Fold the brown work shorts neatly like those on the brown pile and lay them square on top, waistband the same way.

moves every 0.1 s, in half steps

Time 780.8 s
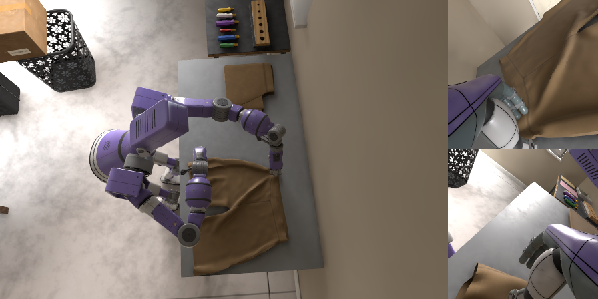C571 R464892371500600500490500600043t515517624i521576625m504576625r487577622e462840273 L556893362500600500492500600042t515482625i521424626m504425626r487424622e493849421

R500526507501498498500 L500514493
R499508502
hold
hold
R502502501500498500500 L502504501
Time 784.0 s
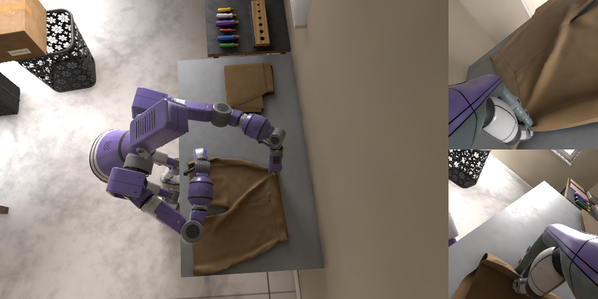C571 R464902373500600500482500598004t515534625i521552626m504554626r487551622e464848277 L557902361500600500496500600000t515462625i521449626m504451626r487446622e493851415

Rt500506500i500493499m500494500r500495500 L500506500t500494500r500506500
Rt500507499m500494499 Lt500492499r500506500
R500504500t501511497i500495498m500496498 L502506501t501487496i499506498m500504498
Rt503528488i498485493m500492495 Lt503470486i498515493m501510495
Rt506542477i497476487m501488492 Lt506457474i497523487m502514492
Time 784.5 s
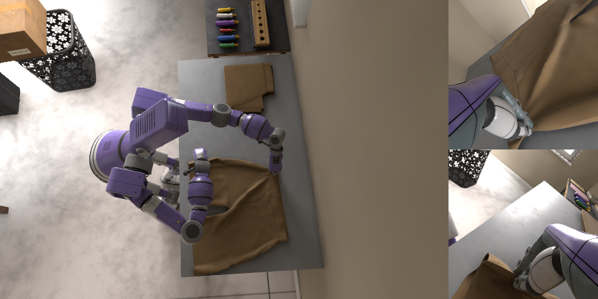C571 R464902373500600500482500598000t515537625i522549625m503549625r487547622e464848277 L557902361500600500496500600000t514457625i521452625m503452626r487453622e493851415

R500506500t507545473i496474485m502487492 Lt507455471i497525485m502515491
hold
Ri496474485m502488493 Lt509459473
Lt509461474
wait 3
Lt509462475
hold
L499506502
hold
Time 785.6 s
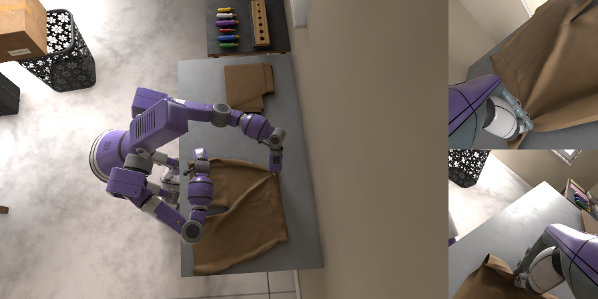C571 R464902374500600500482500598000t515538624i522548625m503548624r487547622e464848277 L557902361501600500496500600000t512452623i521454624m504450627r487453622e493851415

hold
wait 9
R502498501 L500498503t508467479i497519489m501513492r500497500
R500492503 L500490503t505491494i500500499m500494500r500488501
R501486506 L500482500t503521502i501476503m500477501r498474501
R500482507 L500478500t502534503i500472502m500477500r499474500
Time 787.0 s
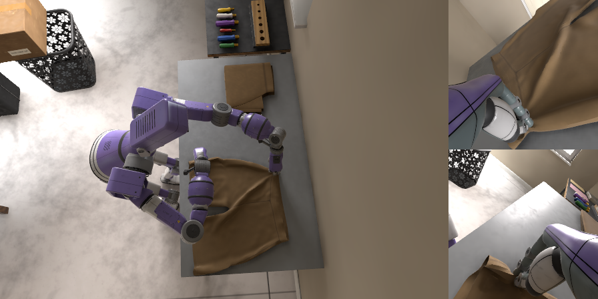C571 R464900374500600500482500598000t514539624i522548625m503548624r487547622e464847278 L557900362500600500496500600000t513454621i522447625m504442627r486440623e493851416

R498480506 L500478500t502531503i500478500m500485498r501483499
R498478506 L500482500i499488498m500490498r502491499
R501482506 L500488500
R501486506 L500492500i499497500
R500492503
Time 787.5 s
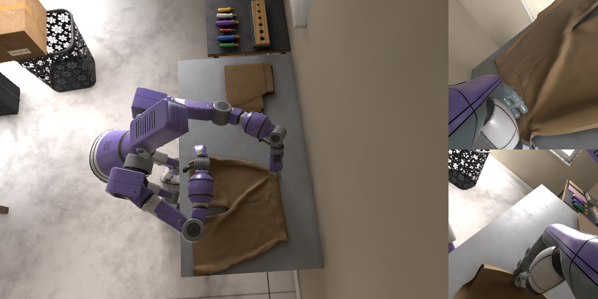C571 R464896376500600500482500598000t514539624i522548625m503548624r487547622e465845279 L557895361500600500496500600047t515485624i521422625m504422625r488421622e493849416

hold
hold
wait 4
L502500497t500495500i500505500m500505500r500505500
L506502492497498500500t501488498i500506499m500503499
L510504487496496499500t500498500i500502500m500502500r500502500
